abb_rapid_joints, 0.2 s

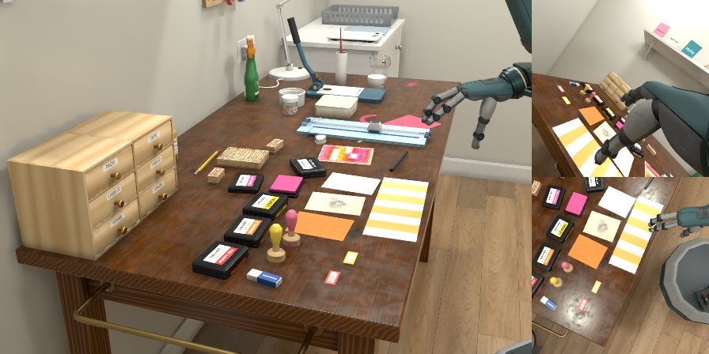R joints -71 83 128 -96 3, 174 376 198, 13 46 -88, 32 82 48, 96, tips 15 -12 123, 21 106 124, 4 106 125. Torso joints 921. Camera -713 1205 606, 83 -38 -40, -42 -91 -1
MoveAbsJ [-70.7,82.7,127.8,-96.1,2.6], vmax, fine, tool0;
g_MoveTo 96.0;
Set_thumb [15.0,-12.0,123.1];
Set_index [21.2,105.6,124.3];
Set_middle [4.0,106.3,125.3];
Set_torso [921.3];

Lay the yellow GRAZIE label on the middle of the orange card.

MoveAbsJ [-70.7,82.7,127.7,-96.0,2.6], vmax, fine, tool0;
Set_middle [4.0,104.3,125.3];
